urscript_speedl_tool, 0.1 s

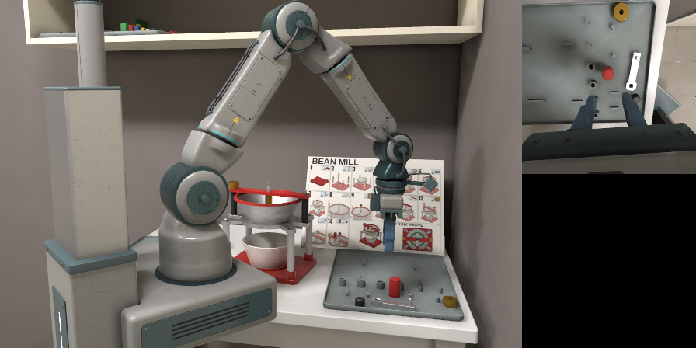R 295 361 1124, -1 100 0, -17 0 -99, 40. Base. Camera 495, 0 17 98, 100 0 0

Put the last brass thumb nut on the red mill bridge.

speedl(in_tool([0.203, 0.055, 0.111, 0.03, -0.01, 0.04]), a=5)
rq_move(154)
set_base([0.000, 0.000, 0.00])
